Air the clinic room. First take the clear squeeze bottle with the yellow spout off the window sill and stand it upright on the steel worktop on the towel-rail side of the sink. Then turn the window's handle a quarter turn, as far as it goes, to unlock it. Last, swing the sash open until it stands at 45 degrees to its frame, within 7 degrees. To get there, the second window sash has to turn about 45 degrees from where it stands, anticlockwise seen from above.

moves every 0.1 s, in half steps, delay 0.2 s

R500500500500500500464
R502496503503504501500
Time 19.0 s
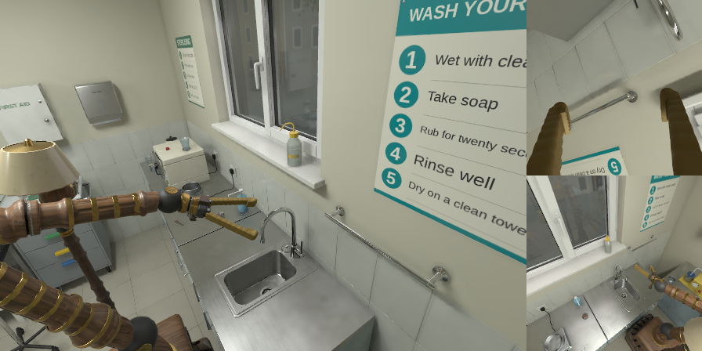C528 R480652451590542512498477597140

R504492512508508502500
R508490522515512504500
R510486529522518507500
R511482534526524506500
R512480535526524506500
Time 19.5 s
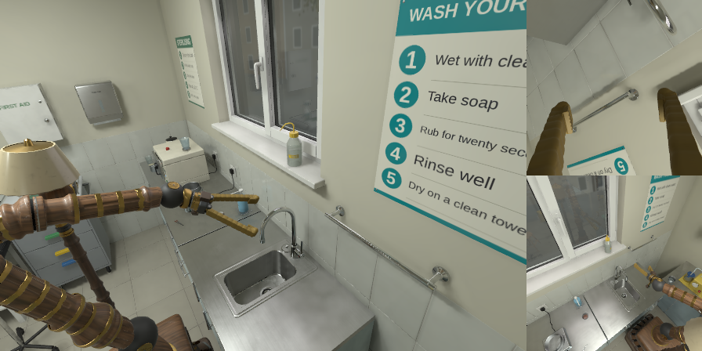C528 R482650455590543507508467594125

R513480537526524506500
R512482535528526505500
R511482536527526503500
R511482536527526503500
R512480538528526505500
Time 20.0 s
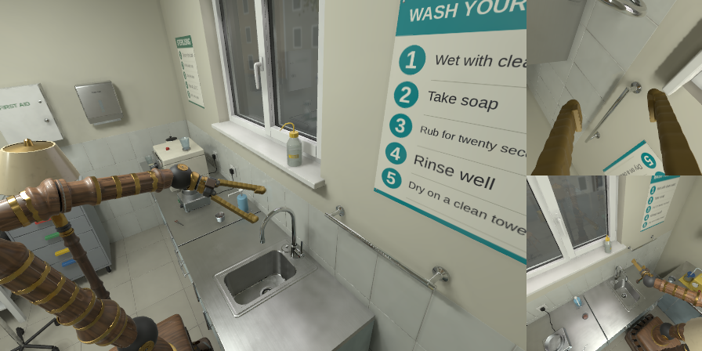C528 R485645465588548497532445577104

R512482538526524506500
R512482538525524505500
R512482535526526502500
R511482536527526503500
R509482538527526503500
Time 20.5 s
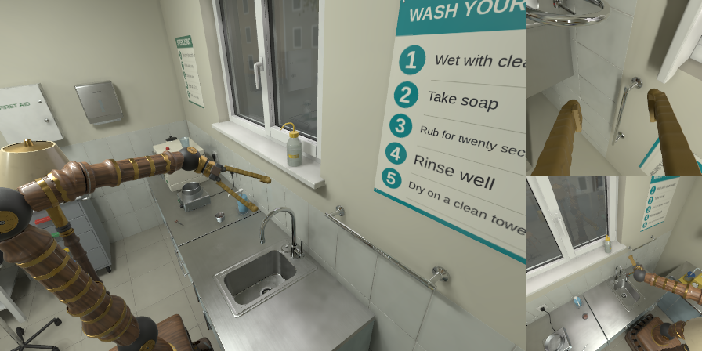C528 R488640476584553488551430550104

R511482536527526503500
R512484538525526505500
R511482536524528503500
R511482536526528502500
R509482538526526502500
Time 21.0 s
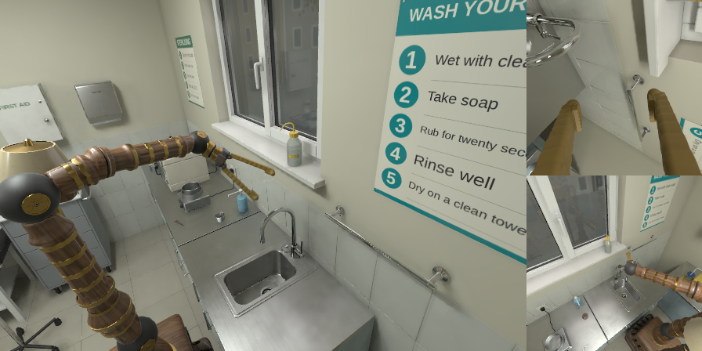C528 R491635486578560481563424517104

R509482538527526503500
R512484538527526503500
R511482536524526503500
R509482538524526503500
R509482538526526502500
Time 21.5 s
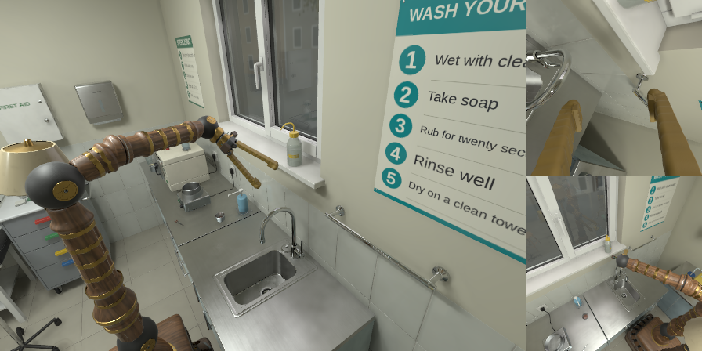C528 R494631495571567479565426484104

R511482536526526502500
R511482536527528503500
R510482539527528503500
R510482539524526503500
R509484538524526503500
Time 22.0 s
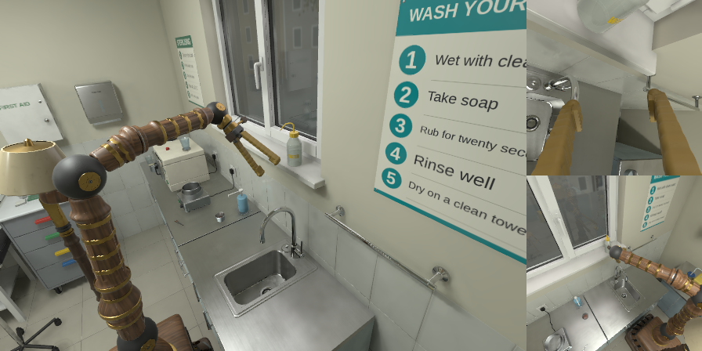C528 R496626506563575479559437450104

R509484538527526503500
R511482536527526503500
R512482538527526503500
R510482539524528503500
R507482539524528503500
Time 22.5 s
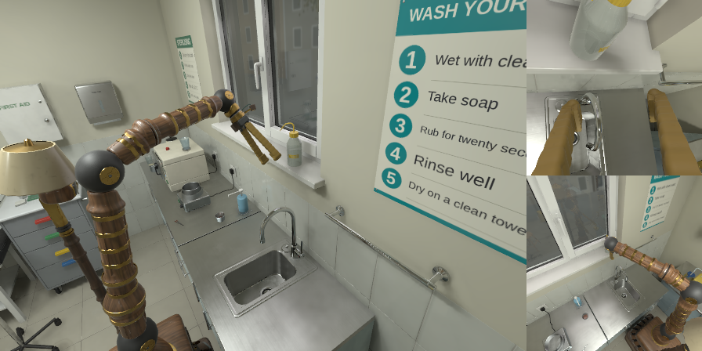C528 R500620518554582483542457420104

R510484539525526505500
R510480539527526503500
R510482539527526503500
R509482538525526505500
R511484536524526503500
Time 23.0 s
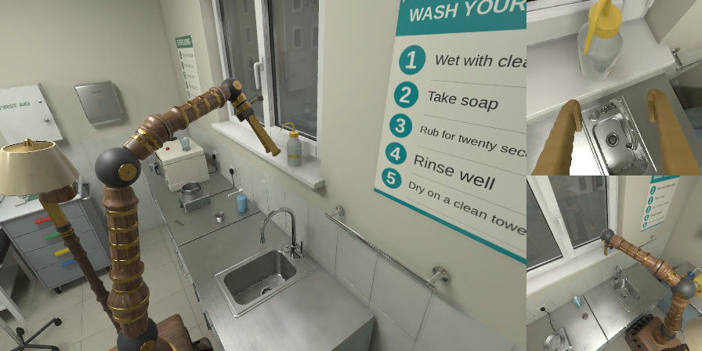C528 R502615529547588491519479404104

R509482535524526503500
R506484530519520504500
R506492523514514503500
R502494510
R499496503503502501500
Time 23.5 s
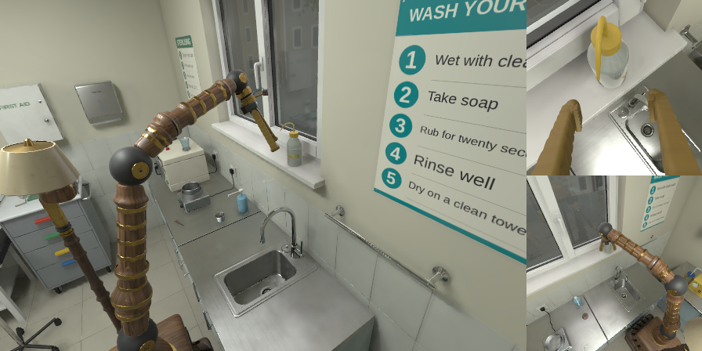C528 R504611537543590498500497400104

hold
hold
R518506497500498500500
R537514494500496500500
R556522493500496500500
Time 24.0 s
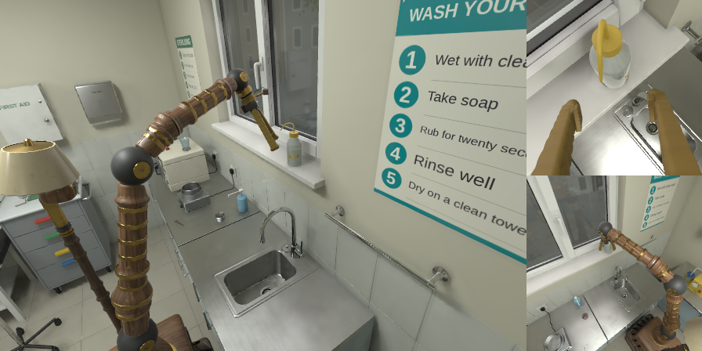C528 R505611538543590499498500400104

R569526494501496497500
R573528496
R565520499500498500470
R552516501
R536512499
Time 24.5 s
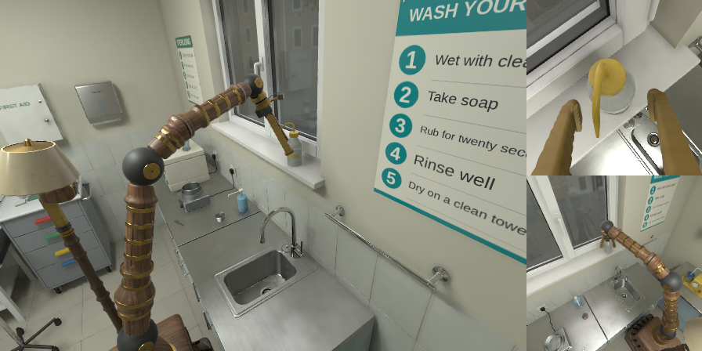C528 R523618536542591501501500400104

R519504499
hold
hold
hold
hold
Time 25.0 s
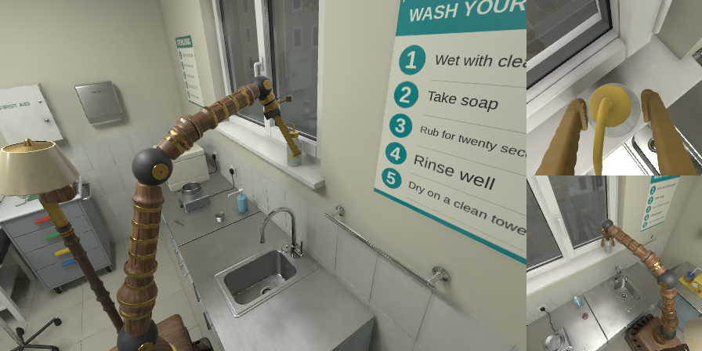C528 R528619536543590500501500400078

hold
R499486498
R495474496
R488464486
R482462478
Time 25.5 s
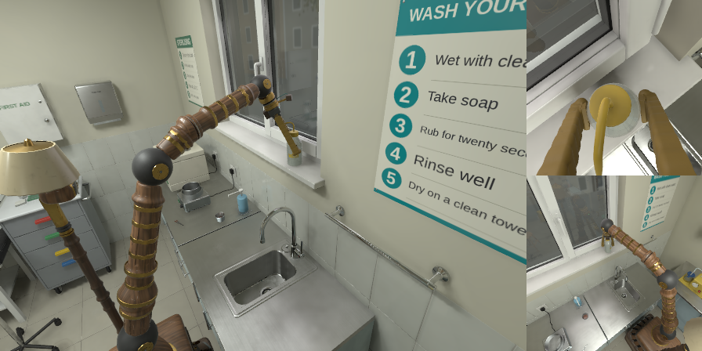C528 R528618536543590500501500400077

R480468478
R484482484
R492490491
hold
hold
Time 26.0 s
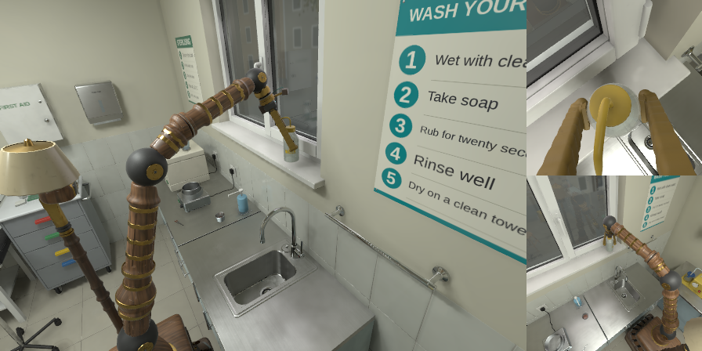C528 R524611532543590501501500400077

hold
R496492483
R492486464
R488482440502498499500
R485484423500498500500
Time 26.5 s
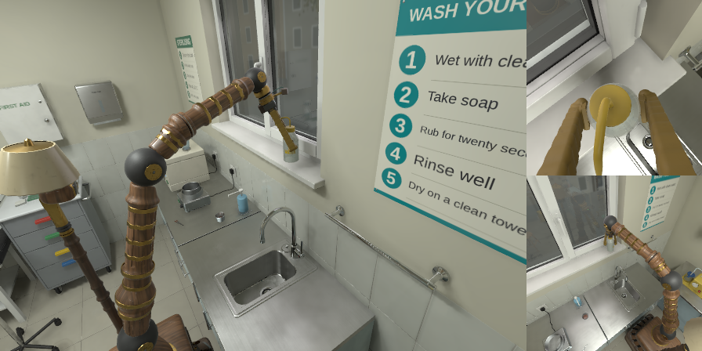C528 R524610529543590500501500400077

R482484408500498500500
R484494399498498501500
R486506395
R491520399
R494534404498498501500
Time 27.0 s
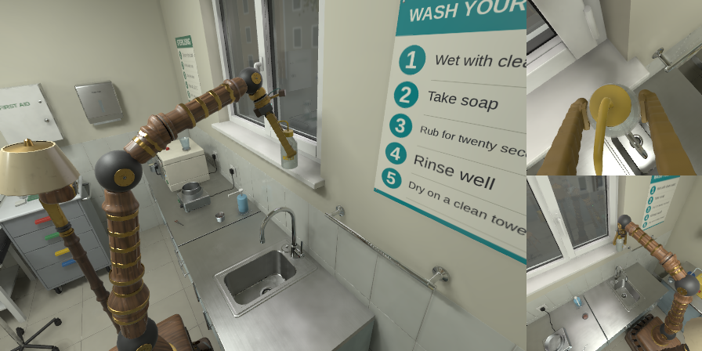C528 R520608505543590502504501400077

R498546409
R500558412
R500564420
R501570424497500499500
R502576428
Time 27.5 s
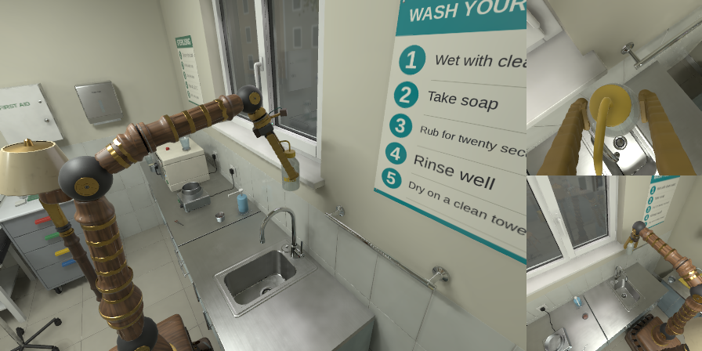C528 R519623477543590503505501400077

R501580434
R501580438
R500582440498500501500
R499584442
R498586445
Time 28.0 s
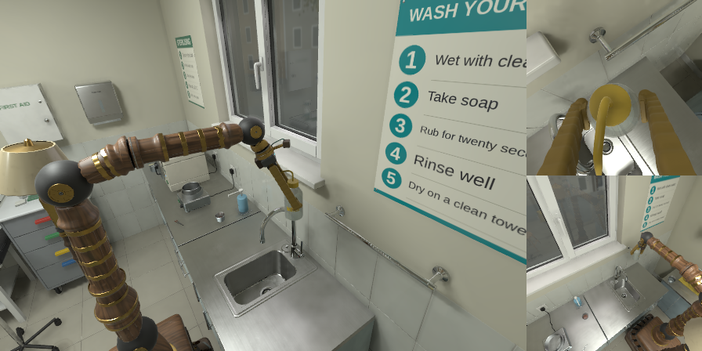C528 R519646459543590503506500400077

R498588445500500500500
R495588447
R495588450498500501500
R495588450
R495590450498500501500
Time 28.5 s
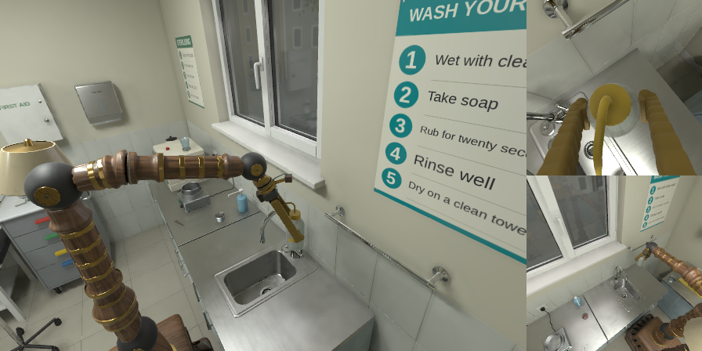C528 R519669445543590504506501400077

R494592453
R493592454498500501500
R491592455498498501500
R489592456
R489592459
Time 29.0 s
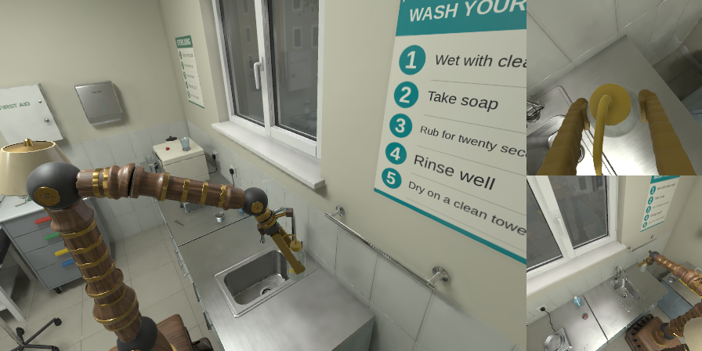C528 R517698431543590504508501400077

R490594461498500501500
R489596464498498501500
R489596466
R490594471498498501500
R491592477
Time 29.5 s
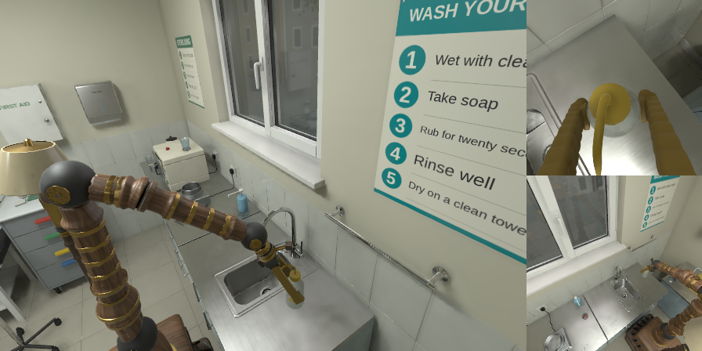C528 R514723421543590504509501400077

R491578484498498501500
R494560492
R498542497
R499528498500500500500
R499522498
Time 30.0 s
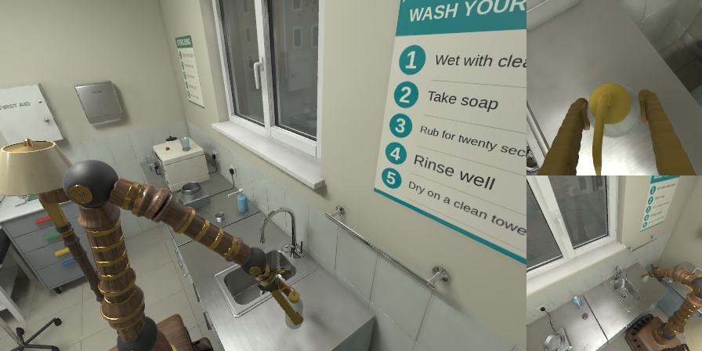C528 R513745416543590504510500401077

R500520500
hold
hold
R500504500
hold
R500506500500500500526
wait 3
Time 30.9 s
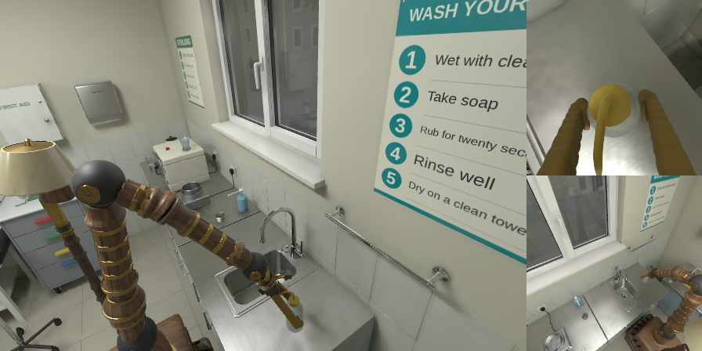C528 R513750416543590504510500401077

hold
hold
hold
hold
R498496501
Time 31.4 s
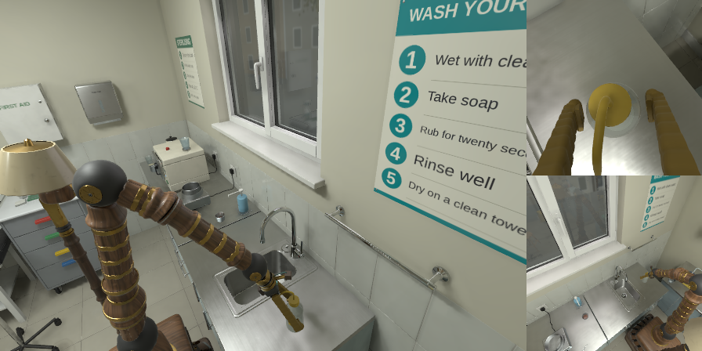C528 R512750416543590504510500401102

R493484500
R483470497
R473450497
R466436497
R463432496
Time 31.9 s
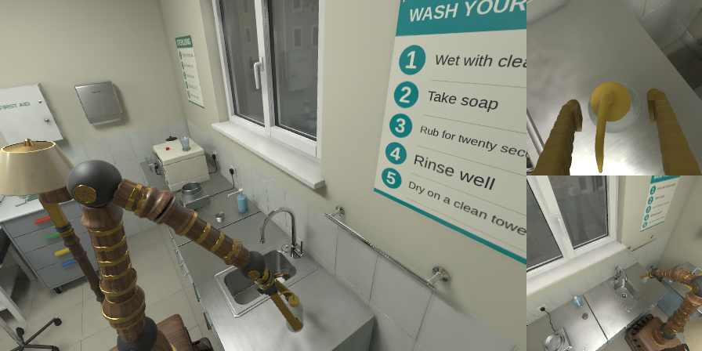C528 R510746416543590504510500401103

R465436495
R473452497
R482468498
R492484498
hold
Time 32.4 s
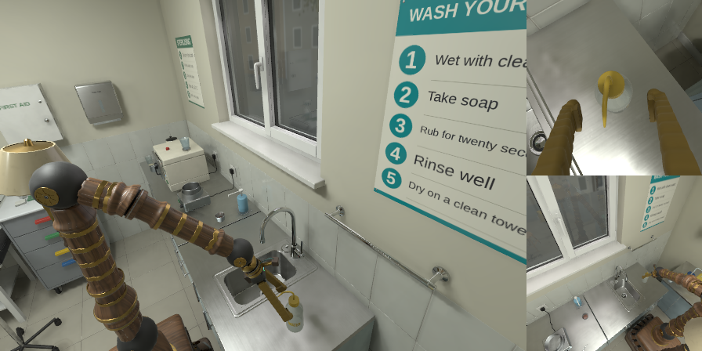C528 R501730415543590504510500401103

hold
hold
R498484508499506503500
R497464517499512503500
R496444529501518504500
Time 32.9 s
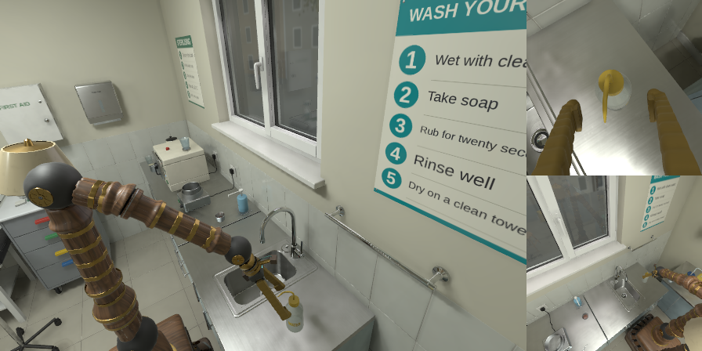C528 R501728415543590504510500400103

R497430541500524507500
R498416550500524507500
R497410556501522504500
R497408558502520503500
R498410560503516501500
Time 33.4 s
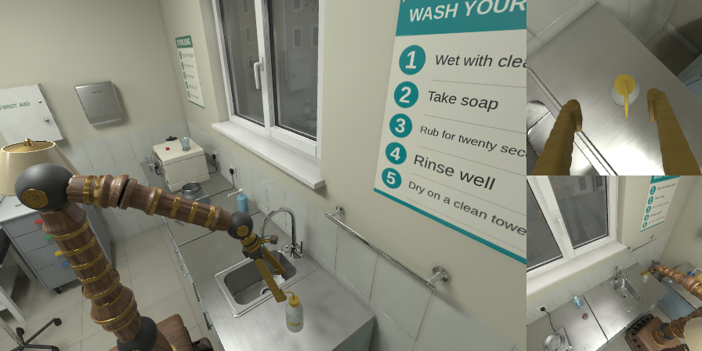C528 R500709426538592495490499401103

R499410562503512501500
R499410562502508499500
R497412563501504497500
R497412563501502497500
R498412564501498494500
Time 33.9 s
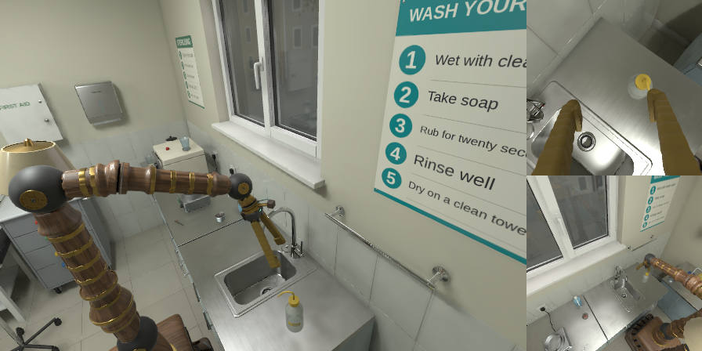C528 R499684443538592490477499403103

R497414566501496494500
R495414567500494493500
R496416568499490491500
R495416569500488490500
R493418571500486490460
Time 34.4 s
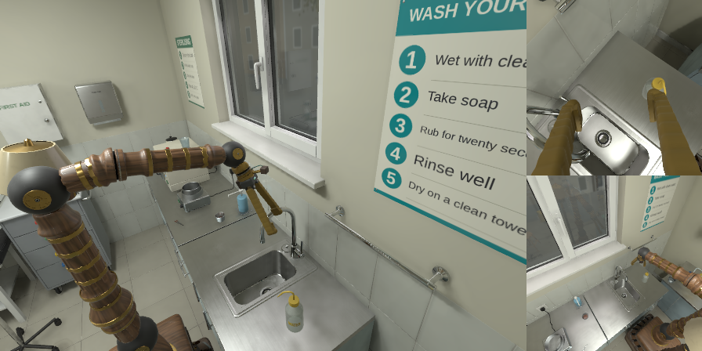C528 R498659461543590490479499402103

R494420572499484488460
R494420575501484487460
R492422576501482487500
R490424577503480486500
R490428580501478484460
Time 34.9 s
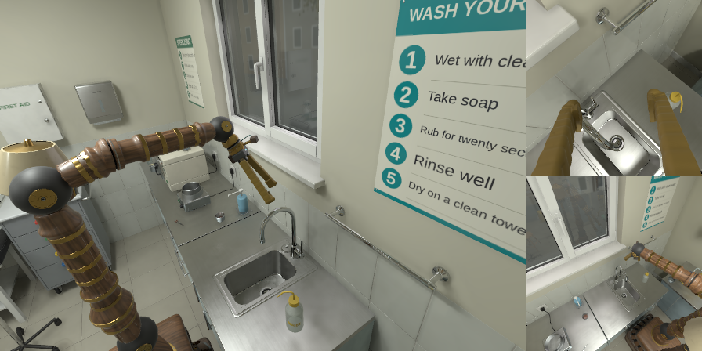C528 R497638479553585494491499400103

R489428583503476483460
R487434587503476483460
R485436588505476482468
R483442592506474484500
R481444596506474484500
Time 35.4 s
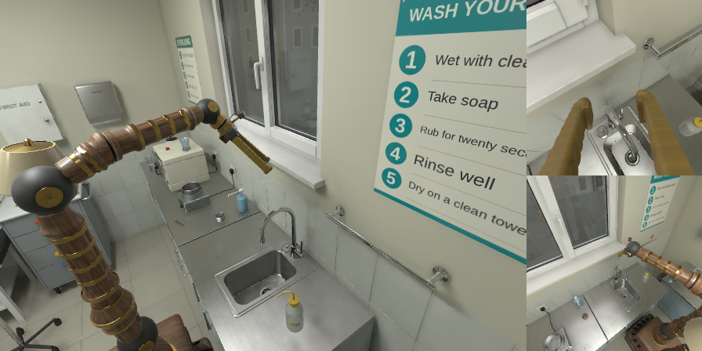C528 R493616504565575508513499401060

R481452599506474481500
R479456600509474482500
R480460601509474482500
R481462603509474482500
R481464603510474483500
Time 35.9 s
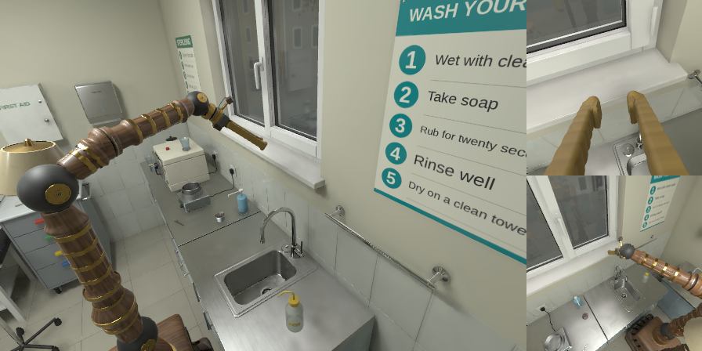C528 R488602531573563527535499406042

R484464603511474485500
R487462604513476484500
R488458603513478484500
R490454602513478484500
R495450598513478484500
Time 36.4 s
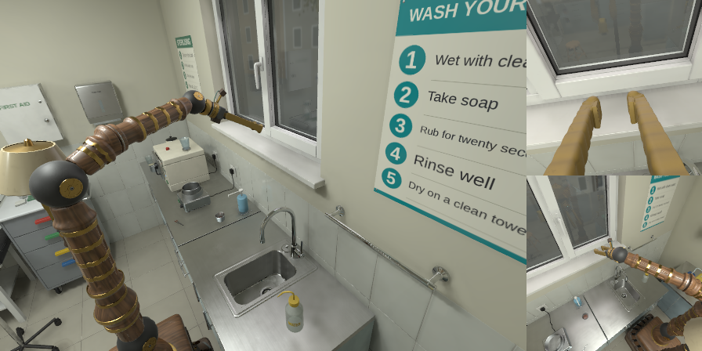C528 R483592560573549547554500416042

R497444594514480485500
R499440593514484485500
R502434591514486485500
R505432589515486487500
R506430583515490487500
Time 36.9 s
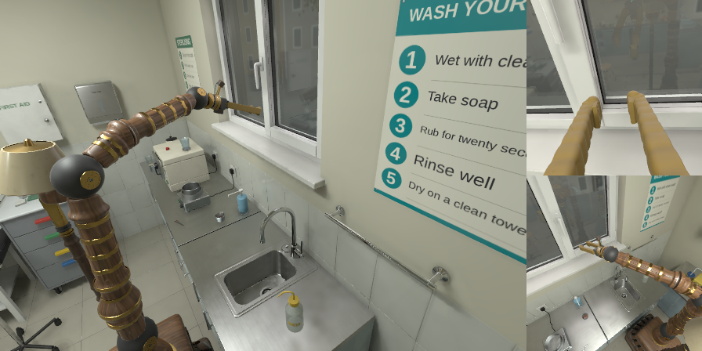C528 R482576587570534563567499426042

R507430578514492488500
R508436568512494489500
R513446554510498490500
R521462541
R526472531
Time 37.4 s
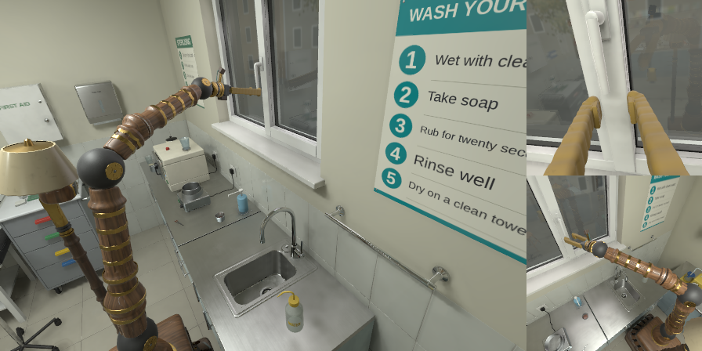C528 R484558609568521571572500431042

R526480523
R520484518
R510490510
R504494502
hold
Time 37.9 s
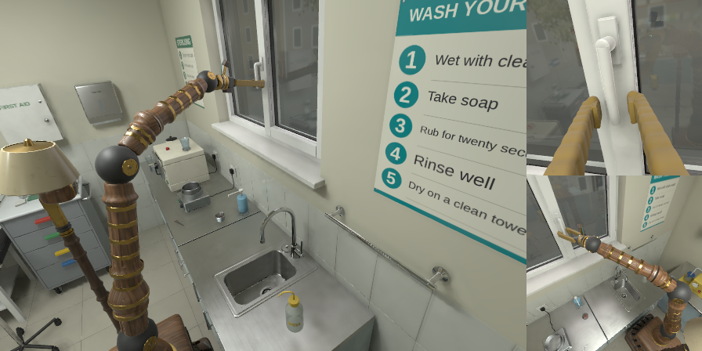C528 R489552616568518571572500431042

hold
R500500500502500499460
R500500500502500499460
R499498498500500500460
R499498498
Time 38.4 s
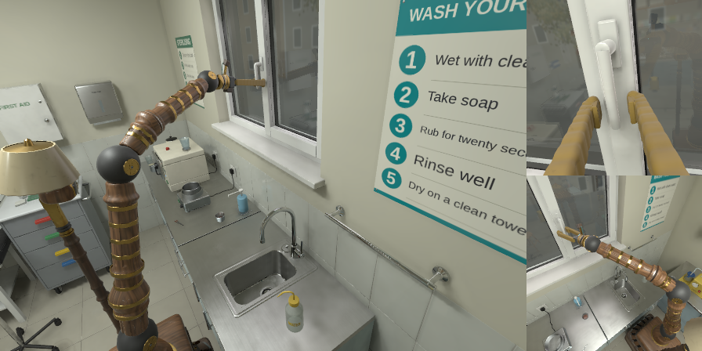C528 R490552616568517571572500431042

hold
R500500500500500500460
hold
hold
hold
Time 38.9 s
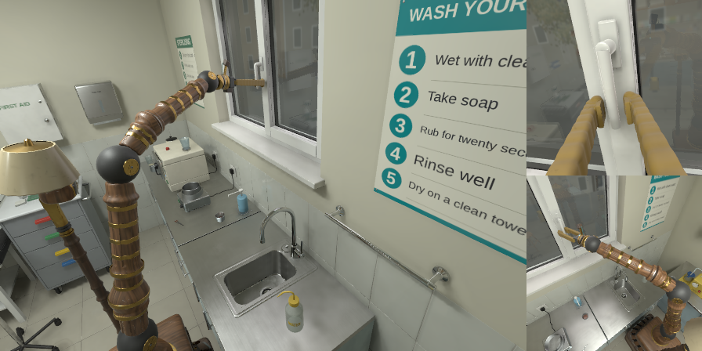C528 R490551616568517571572500431021

hold
hold
hold
hold
R504498495495500496500
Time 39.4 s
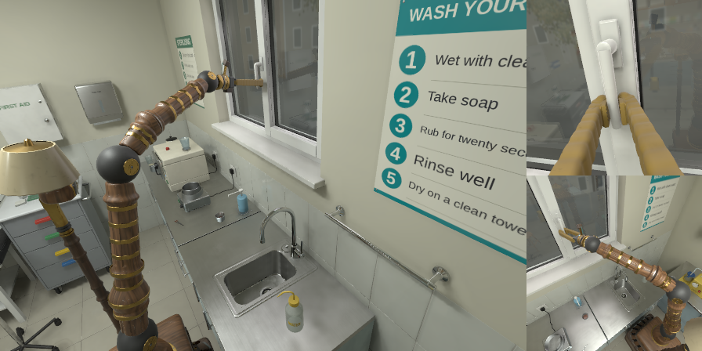C528 R489551616568517571572500431012

R506498491491500494500
R510498483482500488500
R514498478475500485500
R516496474470500482500
R518492473468500478500
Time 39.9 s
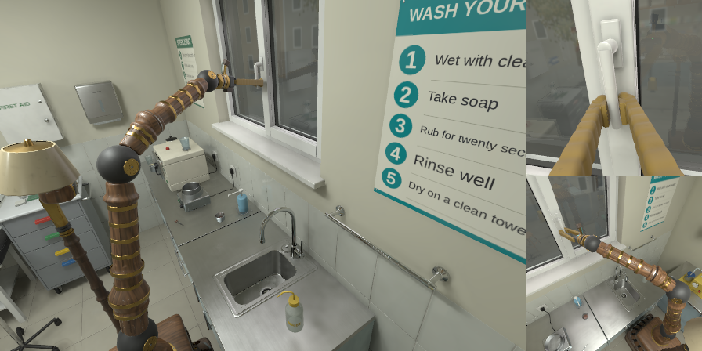C528 R490551615569520570572491432012

R519490472468502478500
R519488472467502477500
R519486472467502477500
R518484473467500477500
R518482473466500475500
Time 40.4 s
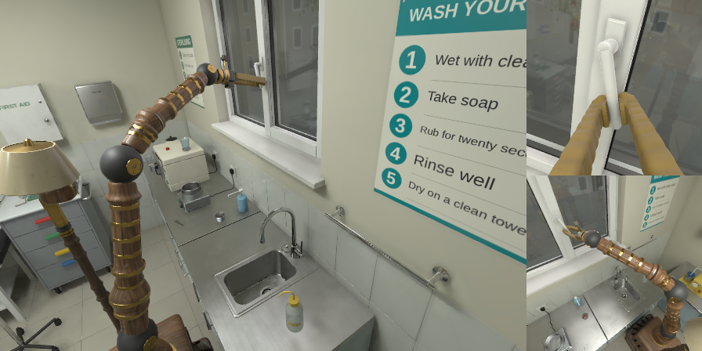C528 R494550609572527564569462438012

R516480474467502477500
R516478474467502477500
R516474477466500475500
R514474478467500477500
R512472479467500477500
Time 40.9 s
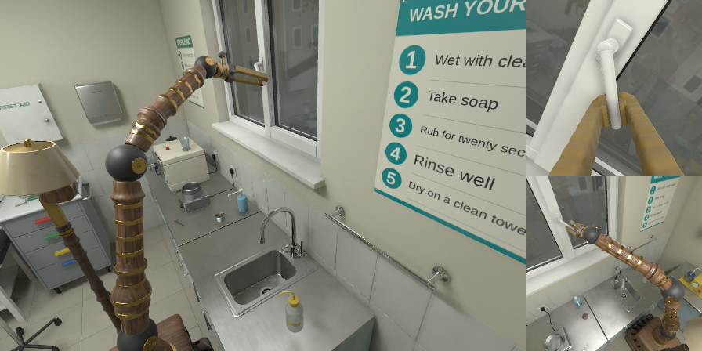C528 R497546603577531555559434454012

R514470481466500475500
R512470482466500475500
R510468486467500477500
R510466486466500475500
R506466488466500475500
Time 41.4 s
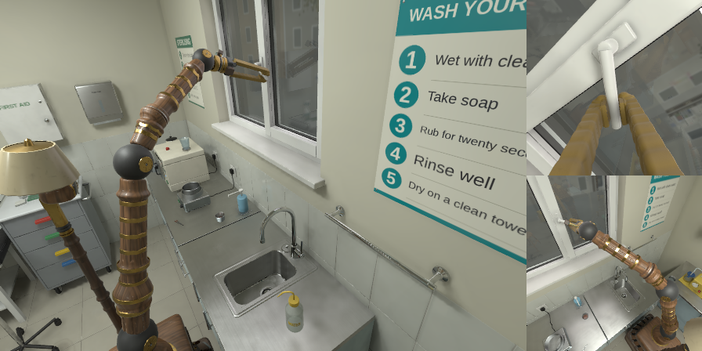C528 R500540599583532546546414477012

R506466491467500477500
R505466494467500477500
R504466495469498476500
R502468496472498478500
R502472499475498481500
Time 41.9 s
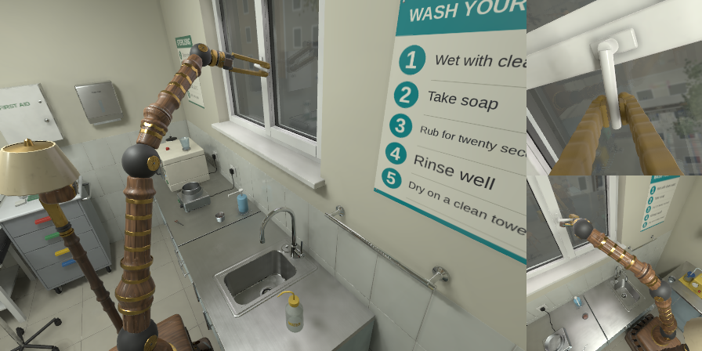C528 R501533596588529537530405503012

R502478499481498486500
R500484500488498489500
R500486500
hold
R500486500491498494500
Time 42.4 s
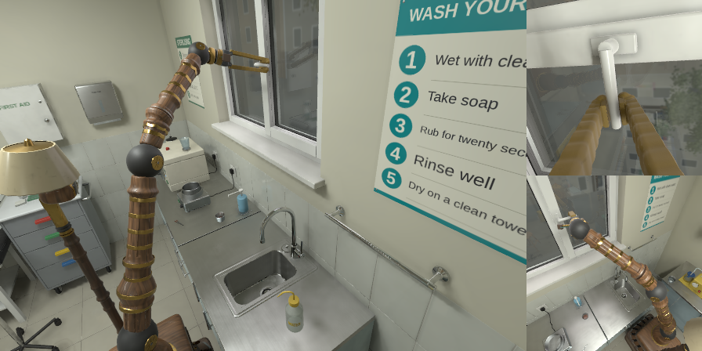C528 R502530596591525533521403516012

hold
hold
R489488491494494495500
R476490480496488498500
R461492468499484498500
R450496456502480499500
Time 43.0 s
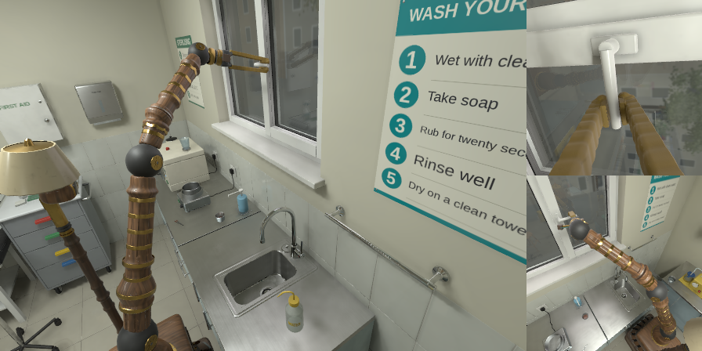C528 R501530596591525534521404516012

R441496446500476500500
R437496437498474501500
R438496431498474501500
R440496427497476499500
R444496422499478498500
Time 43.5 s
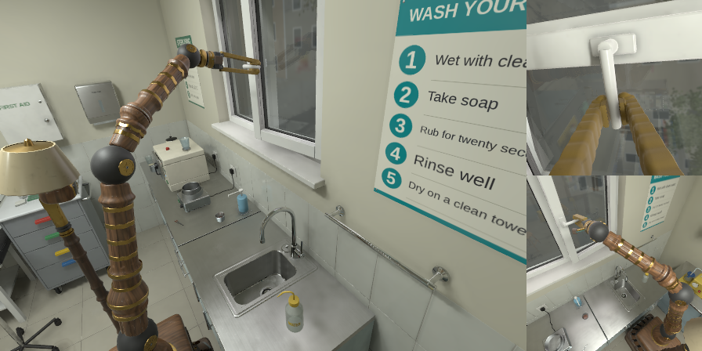C528 R488530585582525551518403518012

R447496420499478498500
R451498419497478499500
R456498416497480499500
R462498417496482498500
R466498416496482498500
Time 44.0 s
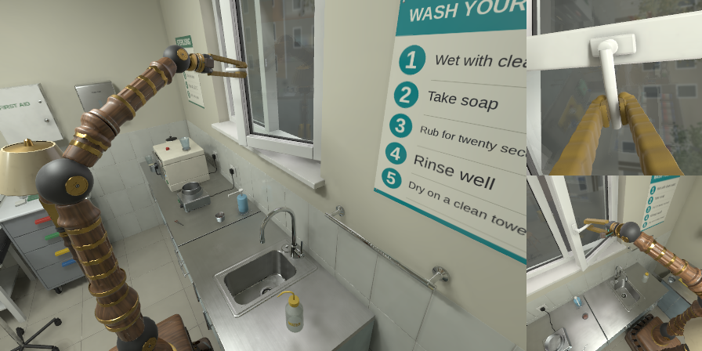C528 R472530563563525573513403522012

R472498417496484498500
R476498417496484498500
R482498425496486498500
R487498436496490498500
R491498452496494498500
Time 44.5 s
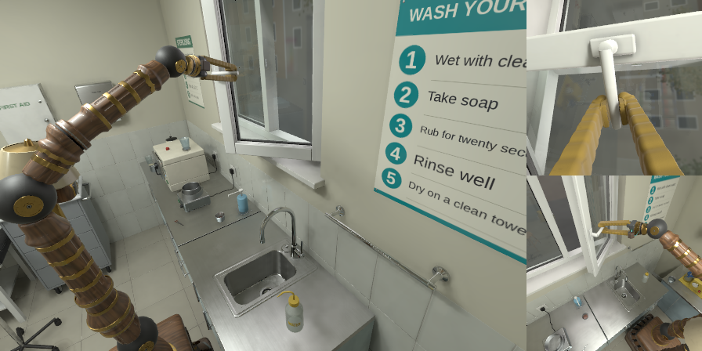C528 R463530541545524586507403524012

R496498466498498497500
R499498481498500497500
hold
hold
R502496499499504498530
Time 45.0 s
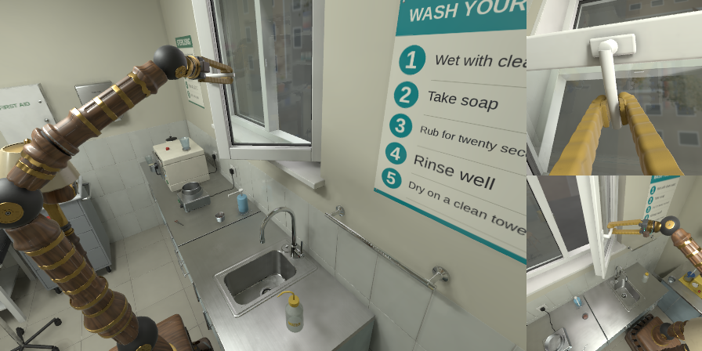C528 R461530532538525589505403525012

hold
hold
hold
R500500500
R500502500499500498500
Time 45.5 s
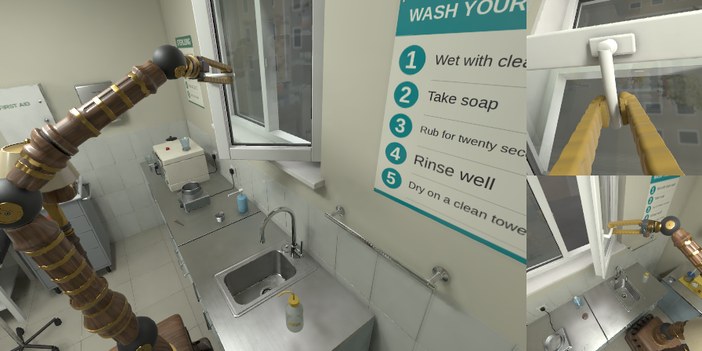C528 R461529531539525589505403525020

hold
hold
R500500500500500500528
R495496489
R487492475
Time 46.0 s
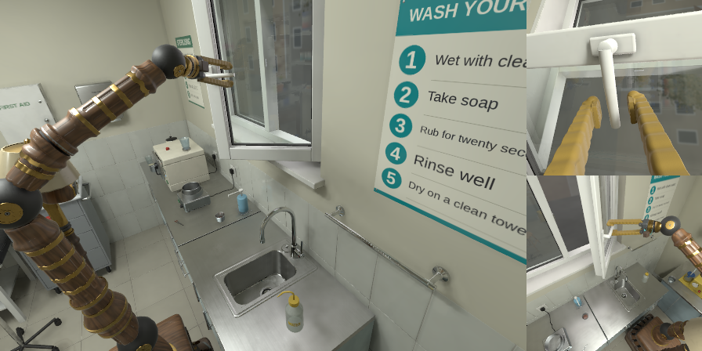C528 R461529531540525588504403526042

R479486456
R474482438
R471480430
R471480433
R478484447
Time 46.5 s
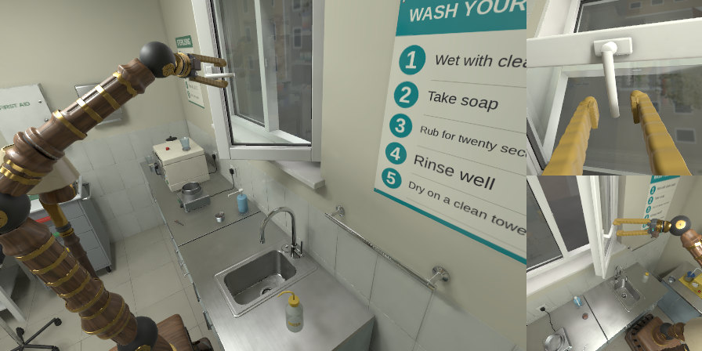C528 R456526520539525589504403525056

R485490464
R492494481
R497498492
hold
hold
